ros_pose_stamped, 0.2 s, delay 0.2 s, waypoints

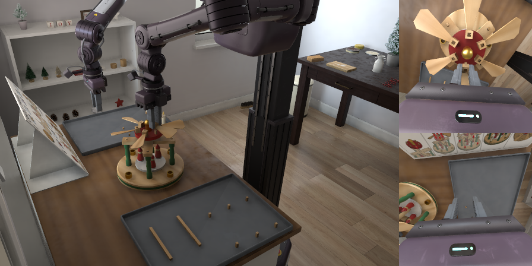R 535 -299 169, 0 0 -100, -1 -100 0, 34. L 445 13 210, 0 0 -100, -97 -26 0, 15. Base. Camera 884 911 747, -49 -71 -50, -83 56 2
right_pose: {position: {x: 0.5354, y: -0.2987, z: 0.1693}, orientation: {x: 1.000, y: -0.004, z: 0.002, w: 0.000}}
right_gripper: {position: 0.0341}
left_pose: {position: {x: 0.4452, y: 0.0127, z: 0.2099}, orientation: {x: 0.794, y: -0.608, z: -0.002, w: 0.000}}
left_gripper: {position: 0.0155}
base: {forward: 0.0000, left: 0.0000, turn_left: 0.000}

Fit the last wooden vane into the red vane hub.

right_pose: {position: {x: 0.5354, y: -0.2989, z: 0.1693}, orientation: {x: 1.000, y: 0.002, z: -0.001, w: 0.004}}
left_pose: {position: {x: 0.4441, y: 0.0124, z: 0.2004}, orientation: {x: 0.796, y: -0.605, z: -0.002, w: 0.001}}
left_gripper: {position: 0.0005}
base: {forward: 0.0007, left: 0.0003, turn_left: 0.000}
